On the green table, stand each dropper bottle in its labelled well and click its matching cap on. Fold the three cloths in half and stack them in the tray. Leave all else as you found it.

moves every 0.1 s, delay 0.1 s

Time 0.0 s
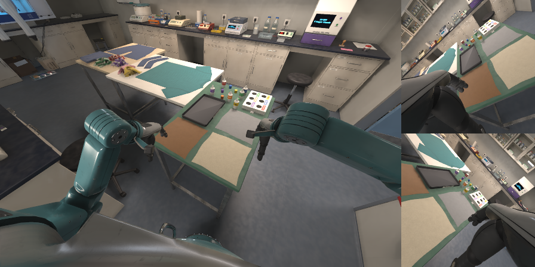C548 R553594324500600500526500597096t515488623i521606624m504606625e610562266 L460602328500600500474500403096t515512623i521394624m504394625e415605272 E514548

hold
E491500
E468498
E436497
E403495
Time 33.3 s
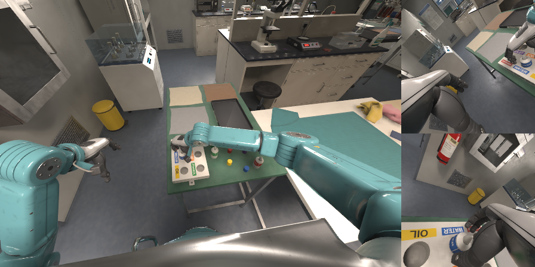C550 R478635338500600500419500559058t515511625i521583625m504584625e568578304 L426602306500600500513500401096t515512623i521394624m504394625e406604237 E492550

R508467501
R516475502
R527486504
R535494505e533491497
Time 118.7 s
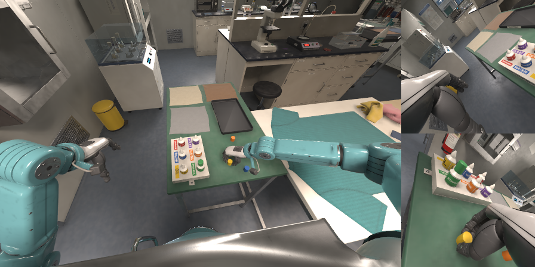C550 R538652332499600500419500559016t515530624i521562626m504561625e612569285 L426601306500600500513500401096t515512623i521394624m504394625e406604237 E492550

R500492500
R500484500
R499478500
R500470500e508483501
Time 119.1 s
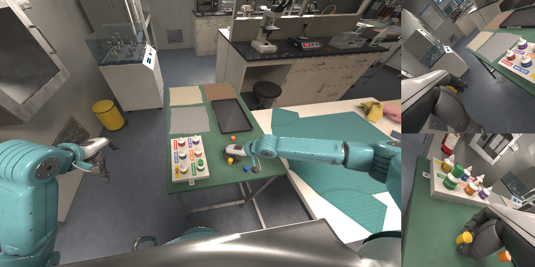C550 R537646332499600500419500559016t515530624i521562626m504561625e613566285 L426601306500600500513500401096t515512623i521394624m504394625e406604237 E492550

R500462500501500499500
R499458499
R498458499
R493463499
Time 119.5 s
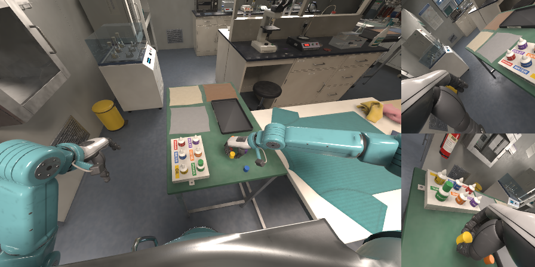C550 R537629332500600501419500559016t515530624i521562626m504561625e617559284 L426601306500600500513500401096t515512623i521394624m504394625e406604237 E492550

R486470497
R475481494
R466490492
R460497491
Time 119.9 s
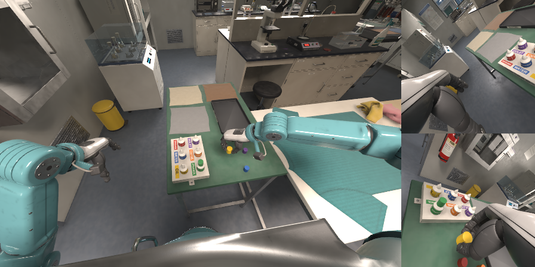C550 R528620330500600500419500559016t515530624i521562626m504561625e614558289 L426601306500600500513500401096t515512623i521394624m504394625e406604237 E492550

R458499490e472512522
R457500489e469511522
R456500489t502508498i499493498
R457500490
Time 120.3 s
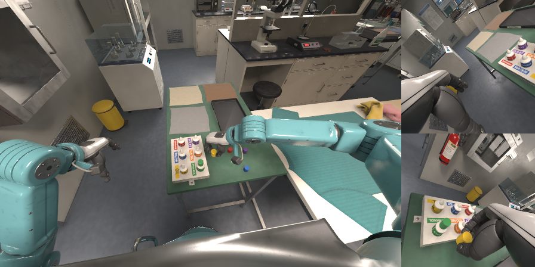C550 R510620325500600500419500559016t515530624i521562626m504561625e601564298 L426601306500600500513500401096t515512623i521394624m504394625e406604237 E492550

R457500490
R457500490
R457501490
R461503490
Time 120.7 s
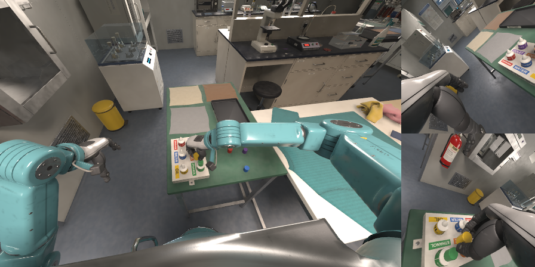C550 R492620321500600500419500559017t516530624i521562626m504561625e585570304 L426601306500600500513500401096t515512623i521394624m504394625e406604237 E492550

R467506492
R478511495
R488515497e488506500
R495514498
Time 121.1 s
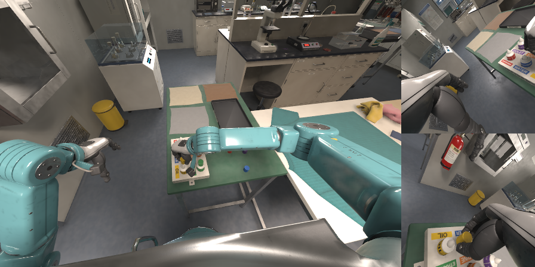C550 R482624319501600500419500559017t516530624i521562626m504561625e575574305 L426601306500600500513500401096t515512623i521394624m504394625e406604237 E492550

R498509499
R500505500
hold
hold
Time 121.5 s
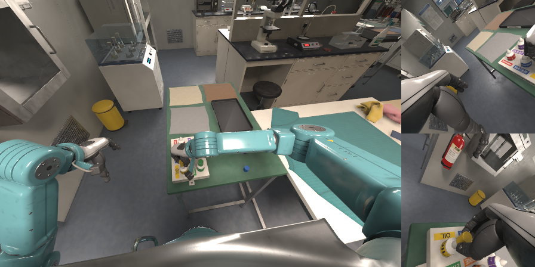C550 R481627319500600500419500559017t516530624i521562626m504561625e574574305 L426601306500600500513500401096t515512623i521394624m504394625e406604237 E492550

Rt500508498
hold
R499500500
R499502501
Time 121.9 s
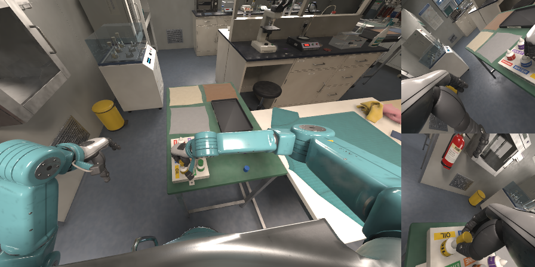C550 R481627319500600500419500559016t515530624i521562626m504561625e574574305 L426601306500600500513500401096t515512623i521394624m504394625e406604237 E492550

R499503501
R499504501
R499505501
R500505500
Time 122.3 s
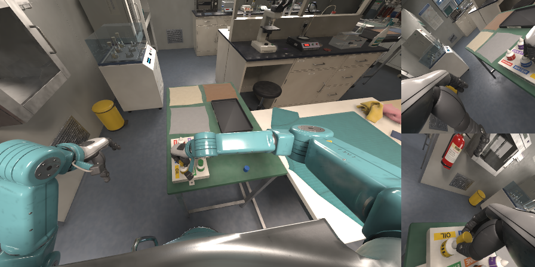C550 R481629319500600500419500559016t515530624i521562626m504561625e574575304 L426601306500600500513500401096t515512623i521394624m504394625e406604237 E492550

R500505500
R500505500
R500505500
R500504500
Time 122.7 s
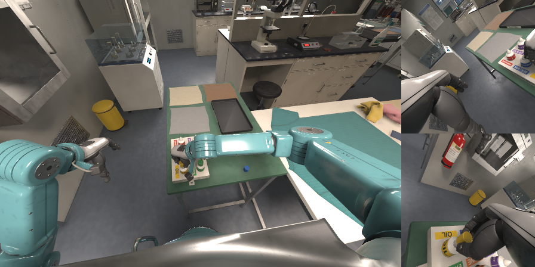C550 R481631319500600500419500559016t515530624i521562626m504561625e574576304 L426601306500600500513500401096t515512623i521394624m504394625e406604237 E492550

R500504500
R500505500
R500505500
R500505500
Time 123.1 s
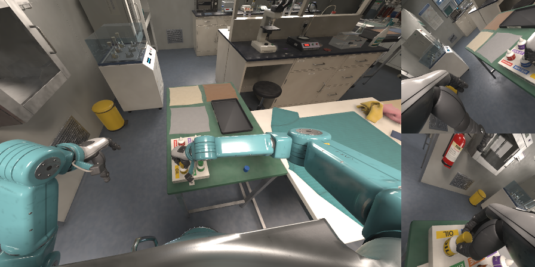C550 R481633319500600500419500559016t515530624i521562626m504561625e573577303 L426601306500600500513500401096t515512623i521394624m504394625e406604237 E492550

R500504500
R500504500
R500503500
hold
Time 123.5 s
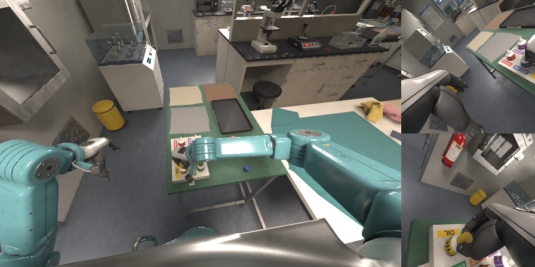C550 R481634319500600501419500559016t515530624i521562625m504560625e573578303 L426601306500600500513500401096t515512623i521394624m504394625e406604237 E492550

R500500500t501510498i500492498
hold
hold
hold
hold
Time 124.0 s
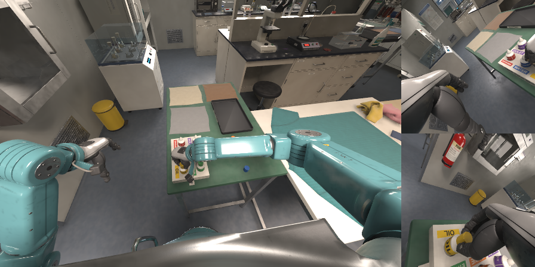C550 R481634319500600500419500559016t515530625i521562626m504561625e573578303 L426601306500600500513500401096t515512623i521394624m504394625e406604237 E492550

hold
R500502500t501515495i499489496m500497499
R500504500t502522492i499485494m500494498
R500505500i499484494
R501506500
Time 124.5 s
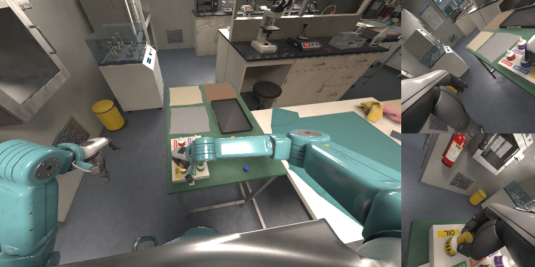C550 R480634319500600501419500559015t514531624i521561625m504560625e573578303 L426601306500600500513500401096t515512623i521394624m504394625e406604237 E492550

R501506500499500500500t503522493
R501507500
hold
R501507500
R501508500
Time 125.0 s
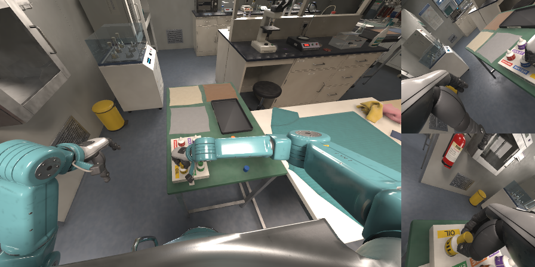C550 R480634320499600500419499559015t514530624i522561625m504559625e573578303 L426601306500600500513500401096t515512623i521394624m504394625e406604237 E492550

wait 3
Rt505522493m500496499
hold
hold
R501508500t505526490i499483493m500495498
R501510500t505527490i498482493
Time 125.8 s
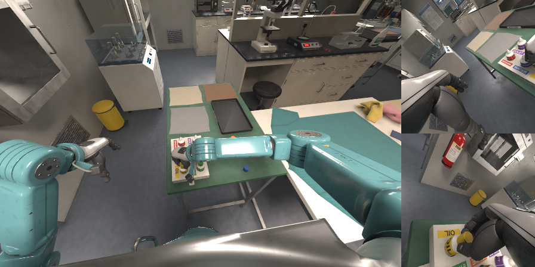C550 R480634320499600500419499559015t515530624i522561625m504559625e573578303 L426601306500600500513500401096t515512623i521394624m504394625e406604237 E492550

hold
R501510500t503527490i498483494m501493497
R501511500
hold
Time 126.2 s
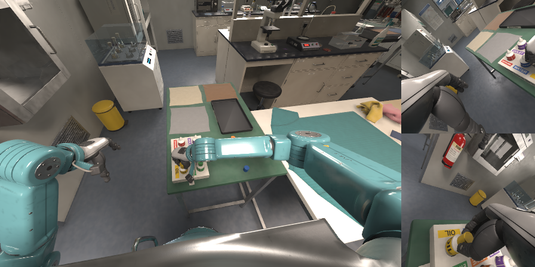C550 R480635320499600500419499558014t514530624i520560625m504559624e573578303 L426601306500600500513500401096t515512623i521394624m504394625e406604237 E492550

hold
R501511500
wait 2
R501511500
hold
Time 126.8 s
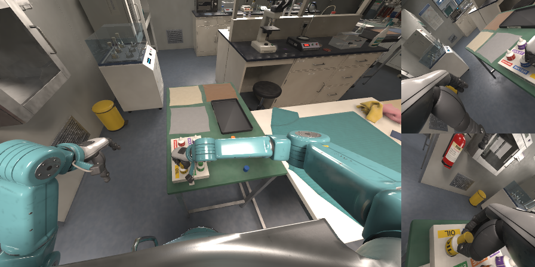C550 R480635320499600500419499559014t513530624i520560625m504558624e573579303 L426601306500600500513500401096t515512623i521394624m504394625e406604237 E492550

hold
R501509500
R501506500
R501504500
R501502500
R501500500
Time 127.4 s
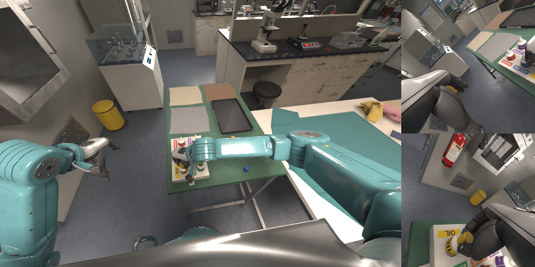C550 R480634319500600500419500559014t513530624i520560625m504559625e574578303 L426601306500600500513500401096t515512623i521394624m504394625e406604237 E492550

R501498500
R501497500
R500497500t503520494i500486495m500495498
Rt503519494
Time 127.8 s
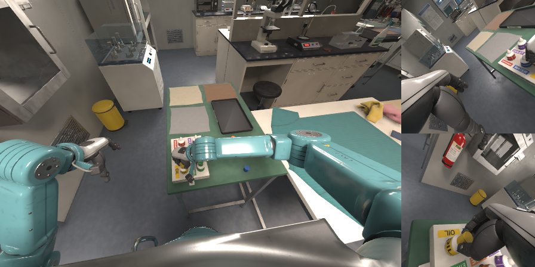C550 R481633319500600500419500559015t514531624i520561625m504559625e574578303 L426601306500600500513500401096t515512623i521394624m504394625e406604237 E492550

hold
Ri499487495
hold
hold
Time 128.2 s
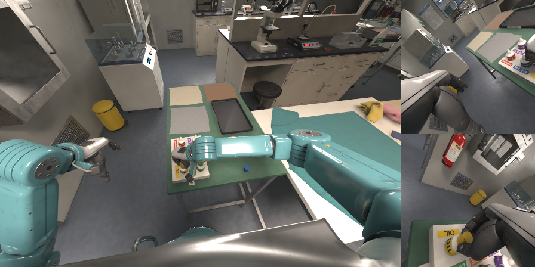C550 R481633319500600500419500559015t514530624i521561625m504559625e574578303 L426601306500600500513500401096t515512623i521394624m504394625e406604237 E492550

R500501500
R500502500
R500502500
R500502500
